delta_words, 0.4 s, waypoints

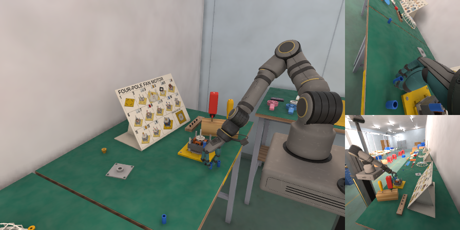R 158 545 764, -1 100 0, -96 -1 -26, 7, tips 12 28 104, 20 47 106, 6 48 105. Base. Camera 577, 0 40 92, 100 -1 0

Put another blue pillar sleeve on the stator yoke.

R left 43 up 74 away 72 cw 26 close 7t501506498i499496499m499498499
